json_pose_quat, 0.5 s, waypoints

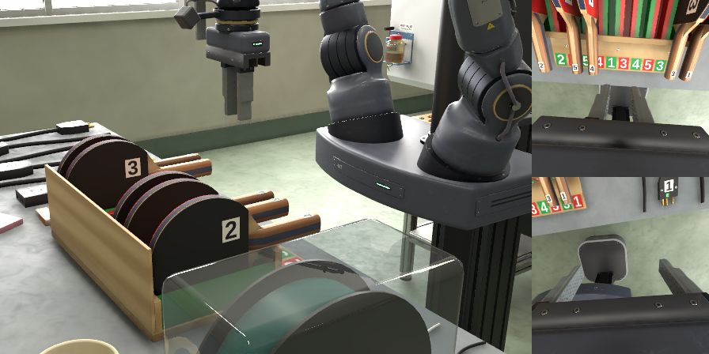R 395 -205 289, 0 0 -100, 0 -100 0, 110. L 504 83 219, 0 0 -100, 4 -100 0, 28. Camera 994 971 460, -49 -81 -33, -86 52 1
{"right": {"position": [0.395, -0.205, 0.289], "rotation": [0.000, 1.000, 0.000, -0.001], "gripper": 0.110}, "left": {"position": [0.504, 0.083, 0.219], "rotation": [0.001, 1.000, 0.018, -0.002], "gripper": 0.028}}

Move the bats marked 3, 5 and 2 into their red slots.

{"left": {"position": [0.546, -0.030, 0.154], "rotation": [0.000, 1.000, 0.029, 0.002]}}
